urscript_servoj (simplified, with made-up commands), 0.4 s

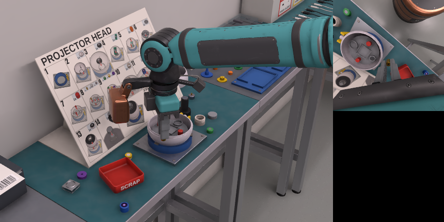R joints -12 -2 109 0 73 -46, 611 120 95, 0 0 -100, -85 52 0, 11. Camera -72 837 803, 57 -61 -55, -73 -69 1
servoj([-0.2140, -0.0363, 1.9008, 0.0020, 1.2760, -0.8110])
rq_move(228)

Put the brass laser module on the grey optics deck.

servoj([-0.1473, 0.0103, 1.8393, -0.0036, 1.2875, -1.2618])
rq_move(255)
